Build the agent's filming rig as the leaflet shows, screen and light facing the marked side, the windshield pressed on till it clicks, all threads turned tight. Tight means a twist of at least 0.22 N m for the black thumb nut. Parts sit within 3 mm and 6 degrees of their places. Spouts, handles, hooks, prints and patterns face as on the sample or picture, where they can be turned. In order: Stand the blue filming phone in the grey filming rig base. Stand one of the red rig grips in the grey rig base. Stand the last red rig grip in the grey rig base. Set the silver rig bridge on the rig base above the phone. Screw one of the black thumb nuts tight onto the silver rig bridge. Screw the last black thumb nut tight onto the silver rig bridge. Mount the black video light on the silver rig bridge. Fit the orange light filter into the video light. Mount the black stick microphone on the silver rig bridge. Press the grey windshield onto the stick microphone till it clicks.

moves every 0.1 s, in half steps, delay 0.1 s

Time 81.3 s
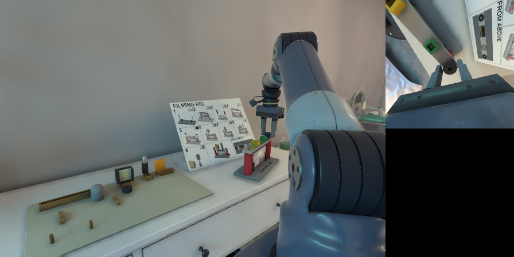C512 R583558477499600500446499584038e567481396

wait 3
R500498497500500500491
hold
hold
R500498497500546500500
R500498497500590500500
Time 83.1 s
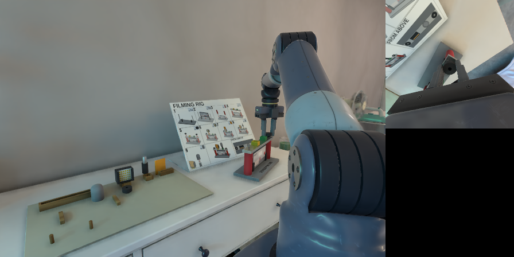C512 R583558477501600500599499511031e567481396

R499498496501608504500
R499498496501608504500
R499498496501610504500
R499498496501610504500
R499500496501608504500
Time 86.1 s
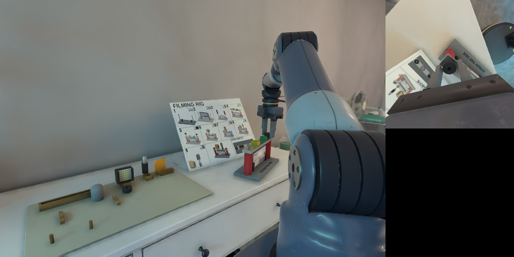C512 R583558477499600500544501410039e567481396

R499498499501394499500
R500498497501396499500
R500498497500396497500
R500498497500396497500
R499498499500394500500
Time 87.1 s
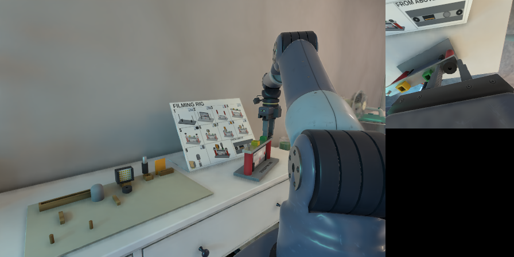C512 R583558477499600500566500575039e567481396

R499498499501396499500
R500498497501404499500
R500498497501438499500
hold
R499498499500496500500
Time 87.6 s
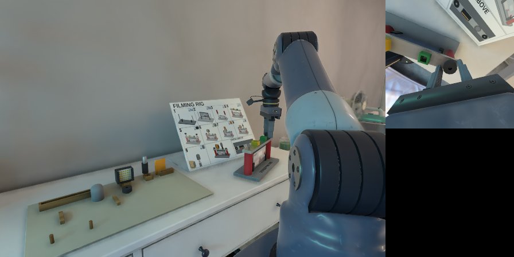C512 R583558477499600500496500600039e567481396

R500498497500500500485
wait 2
R500498497
hold
R500498497500500500492
hold
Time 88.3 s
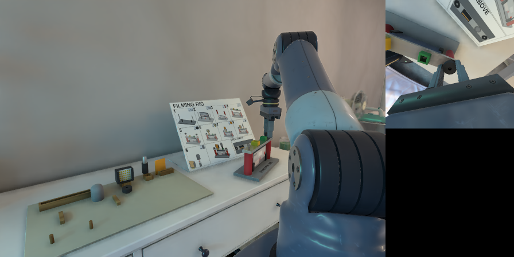C512 R583558477499600500496499600031e567481396

hold
R500498497500544500500
R500498497499588501500
R500498497499604501500
R500498497499604501500
R500498497499606501500
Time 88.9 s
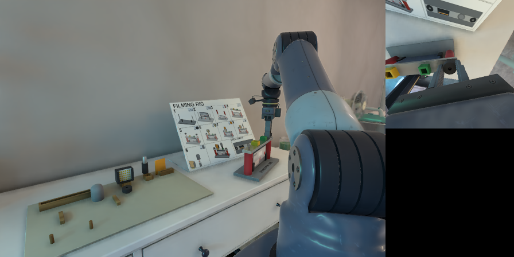C512 R583558477500600501562500579031e567481396

R500498497499604501500
R500498497500604503500
R499498496500606503500
R499498496498606504500
R499498496498606504500
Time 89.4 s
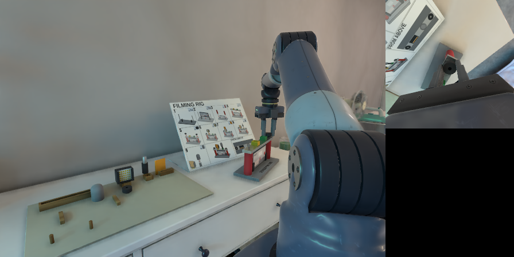C512 R583558477501600500600499502031e567481396

R499498496500604503500
R499498496501604504500
R499498496501606504500
R499498496501606504500
R499498496501604504500
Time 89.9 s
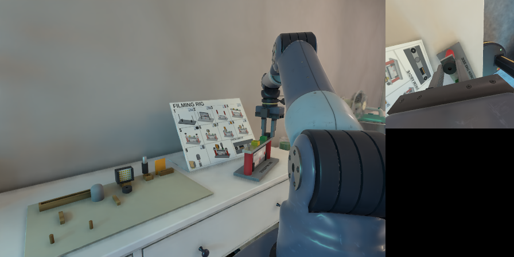C512 R583558477501600500557499418031e567481396

R499498496501604504500
R499498496503606503500
R500498497501606501500
R499498499501606501500
R499498499501604501500
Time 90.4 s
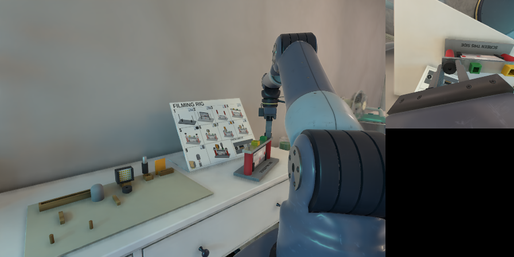C512 R583559477500600499455499411031e567481396

R499498499501604501500
R499498499501606501500
R499498499501606501500
R500498497501596501510
R500498497501562501509
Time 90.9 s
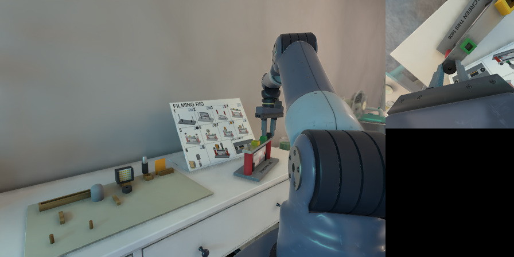C512 R583559477500600500401500486032e567481396

hold
hold
R499498499500494500500
R499498499500456500500
R500498497501416499500
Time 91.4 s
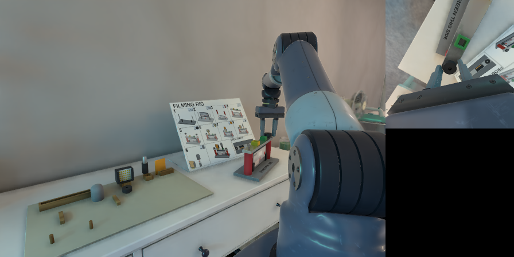C512 R583558477499600500400499490040e567481396

R500498497501398499500
R500498497500396500500
R499498499500396500500
R500498497501394499500
R500498497501396499500
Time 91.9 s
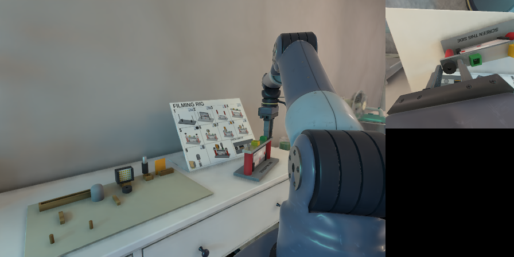C512 R583558477499600500450500413040e567481396

R500498497500396500500
R500498500500396500500
R500498500501394499500
R500498497501394499500
R499498496500394500500
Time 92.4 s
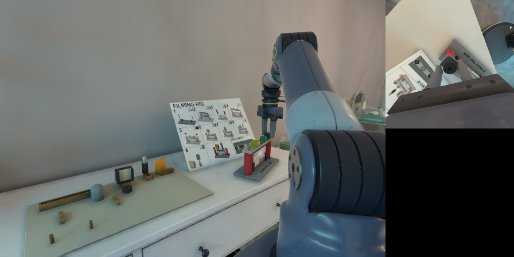C512 R583558477500600500544501410040e567481396

R500498497500396500500
R501498499501396499500
R500498497501396499500
R500498497501396499500
R499498499501394499500
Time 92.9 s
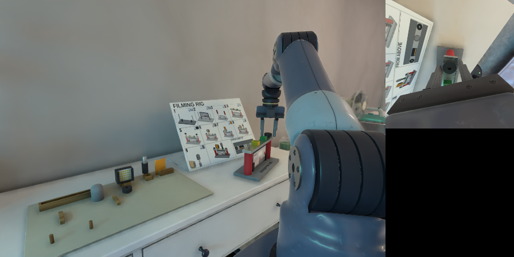C512 R583558477499600500599501487040e567481396

R499498499500396497500
R499498499499394499500
R500498497500394500500
R500498497500396500500
R500498497501394499500
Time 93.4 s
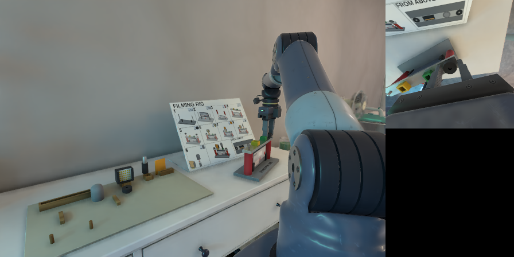C512 R583558477499600500558501581040e567481396

R500500497501396499500
R500498497501402499500
R500498497500440500500
R499498499500478500500
hold
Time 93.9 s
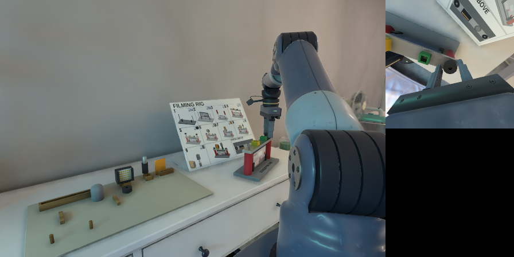C512 R583558477499600500496500600040e567481396

R500498497500500500484
R500498497
hold
R500498497
hold
R500498497500500500492
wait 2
R500498497500544500500
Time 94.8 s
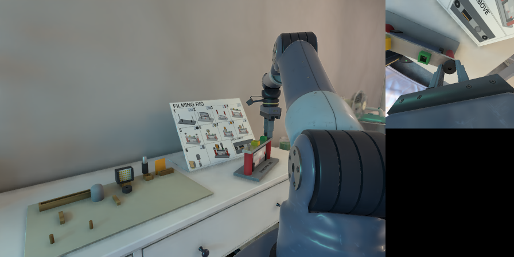C512 R583558477499600500496500600030e567481396

R500498497500588500500
R500498497500604500500
R500500497499602501500
R500500497499606501500
R500500497499604501500
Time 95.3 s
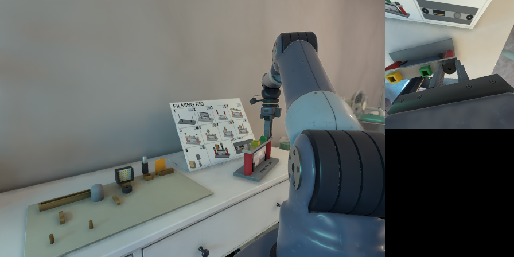C512 R583558477500600500569500572030e567481396

R500502497500604503500
R500502497500604503500
R499504496500604503500
R499504496500604503500
R499504496498606504500
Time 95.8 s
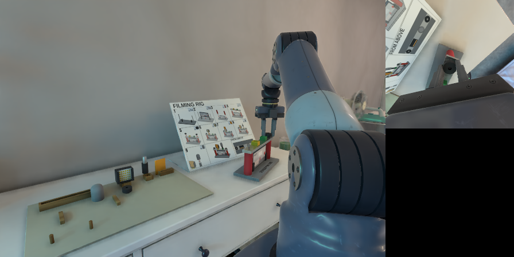C512 R583558477500600501599500483030e567481396

R499506496498606504500
R499506496500604503500
R499506496500602503500
R499506496500586503500
R499506496500568503500
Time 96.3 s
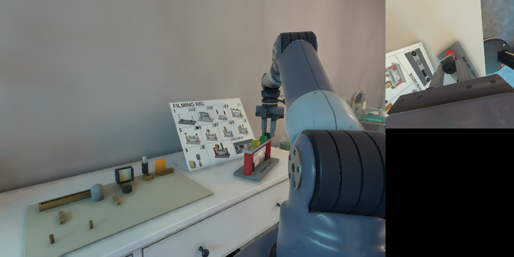C512 R583558477501600500550500414030e567481396

R500506497500560503500
R500506497500558503500
R500506497500558503500
R500506497501558501500
R500506497501558501500
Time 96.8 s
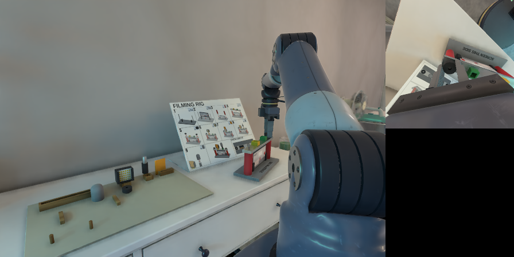C512 R583558477500600500493500400030e567481396

R500506497501558501500
R500506497501558501500
R500506497501556501500
R500506497500542500504
R500498497500496500500
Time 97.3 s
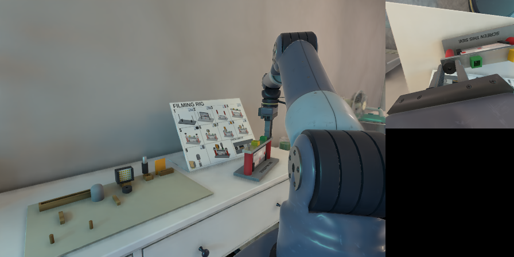C512 R583559477500600500441500419029e567481396

hold
hold
hold
hold
R500508497
R500516497500502500500
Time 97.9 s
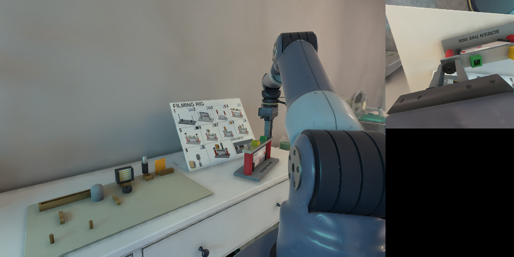C512 R583559477500600500445500417029e567481396

R500518497500524500500
R499518499500548500500
R499518499499562501500
R500518497499560501500
R500518497499540501500
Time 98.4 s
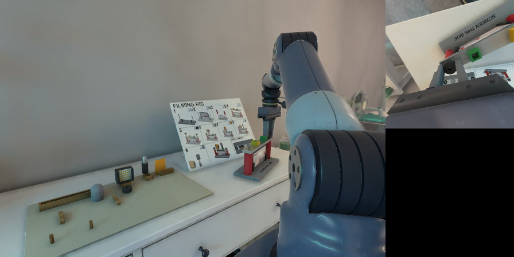C512 R583559477500600501421500439029e567481396

hold
hold
R499508499500506500515
R499502499
R500496500
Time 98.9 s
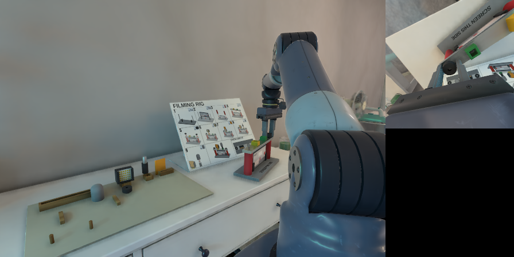C512 R583559477500600501415500448038e567481396

hold
hold
hold
R500480497
R497462497500500500504
R485450489500492500500
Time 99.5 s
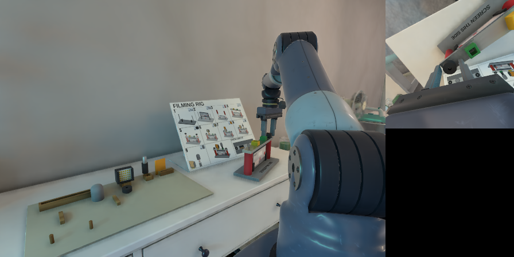C512 R583558477500600501414500449044e567481396

R468450480500482500500
R443466468500472500500
R421488459500466500500
R414504454500464500500
R418510456500462500500
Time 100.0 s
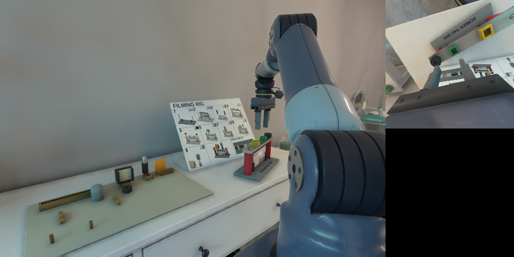C512 R569549470500600501427500431048e559468387

R427512459500462500500
R428512460500462500500
R431510463500462500500
R434510463500462500500
R434510463500462500500
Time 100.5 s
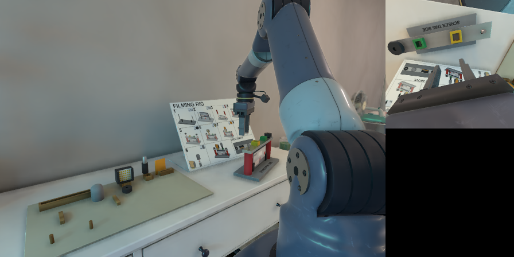C512 R551552461500600501453501412048e552462381

R436510463500464500500
R438508465500464500500
R438508465500462500500
R439508466500462500500
R439510466499462501500
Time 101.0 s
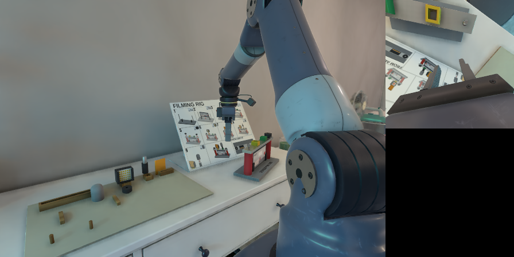C512 R533555451500600501487501401048e544458376

R440510468499464501500
R440508468500464500500
R440508468500462500500
R440508468500462500500
R442508467500462500500
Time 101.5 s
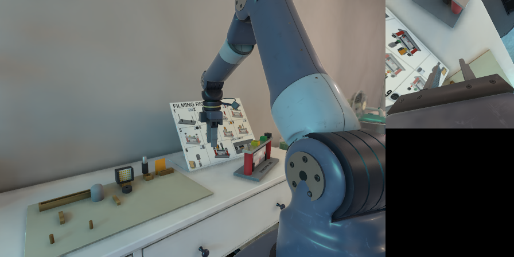C512 R517557443500600500522500403048e537456372

R442510467500462500500
R440510468500462500500
R440510468500462500500
R439508466499464501500
R439508466499464501500
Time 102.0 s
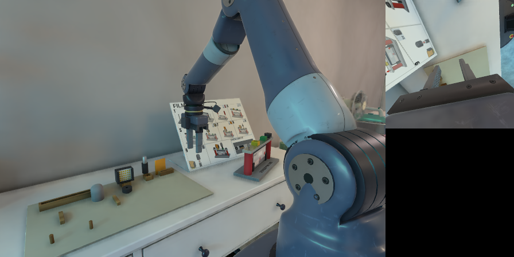C512 R500560434500600501555500417048e530456369

R439510466500462500500
R439510466500462500500
R438510465500462500500
R435508465500462500500
R434508463500462500500
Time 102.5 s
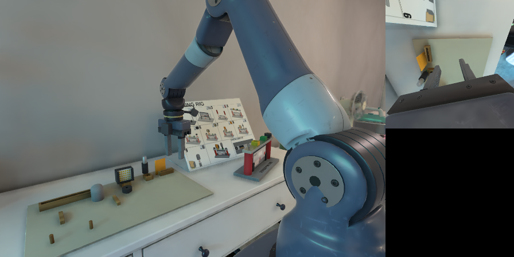C512 R483563425501600500581500441048e522457366

R432510462499462501500
R432512462500462503500
R429512462501464501500
R424514459500464500500
R424520459500464500500
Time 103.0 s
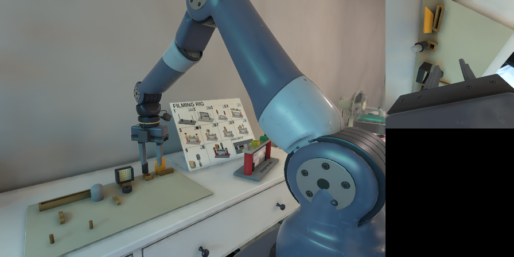C512 R464566415500600500596500473048e512460363

R432532462499466501500
R445542469499470501500
R467542482500478500500
R488532492501486501500
R500516497
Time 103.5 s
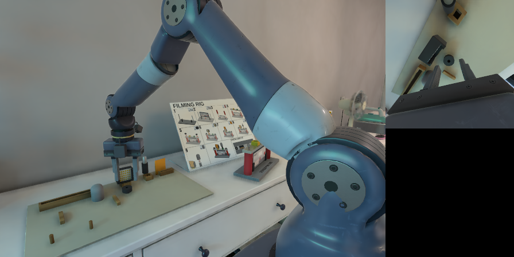C512 R448575407501600500600499502048e501468363

hold
hold
R503498500500500500500
R503500500
R501508501
R503516503500498500500
